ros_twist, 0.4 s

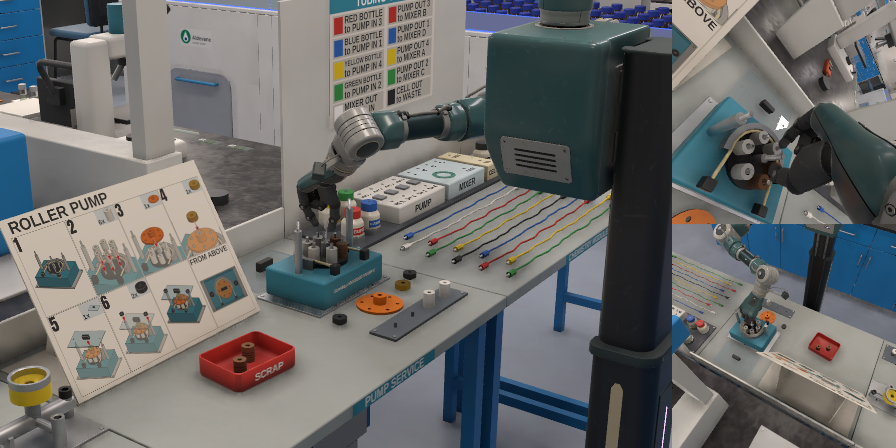R 544 -89 138, 0 -24 -97, 100 -1 0, 12, tips 16 28 124, 16 66 125, 6 44 74, -10 40 66, -21 39 59. Base. Camera -528 1342 768, 55 -76 -33, -81 -59 0

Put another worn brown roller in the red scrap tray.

twist: {linear: {x: -0.001, y: -0.068, z: -0.035}, angular: {x: 0.00, y: 0.00, z: 0.00}}
gripper: {position: 0.013}
thumb: {thumb_x: 0.000, thumb_y: 0.000, thumb_z: 0.000}
index: {index_x: 0.000, index_y: 0.000, index_z: 0.000}
middle: {middle_x: 0.000, middle_y: 0.000, middle_z: 0.000}
ring: {ring_x: 0.000, ring_y: 0.000, ring_z: 0.000}
little: {little_x: 0.000, little_y: 0.000, little_z: 0.000}
cmd_vel: {linear: {x: 0.000, y: 0.000}, angular: {z: 0.000}}
